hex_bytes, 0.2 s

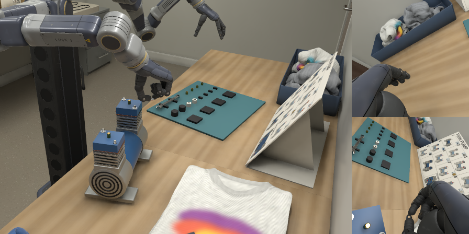R -41 429 852, 0 100 0, 80 0 59, 0, tips 18 35 106, 19 56 108, 7 43 69, -10 41 61, -21 40 56. L 170 451 1583, 0 100 0, -99 0 15, 96, tips 15 12 123, 21 -106 124, 4 -106 125, -13 -107 122, -28 -104 102. Base. Camera 1425, 2 49 87, 100 -5 0

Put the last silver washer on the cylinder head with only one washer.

6C75F37B4800800800FFC800800800800800800800800800800800800800800800800800800800800800000800800800800800800800800800800800800800800800800800800
